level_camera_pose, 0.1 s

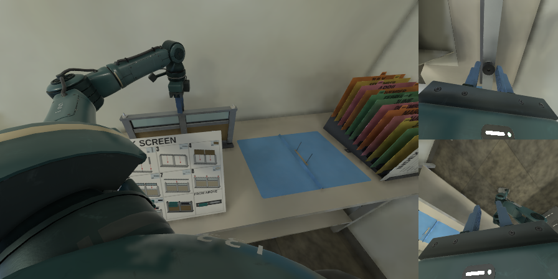R 442 278 -140, 0 100 0, -42 0 -91, 34. L -121 327 563, -1 100 0, 0 0 100, 34. Base. Head 41 42. Camera 568, 0 67 74, 100 0 0
R611569215500600500458500409034 L470582391499600500500500600034 B500500500 E500500

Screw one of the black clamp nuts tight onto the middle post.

L470582391499600500461500592034
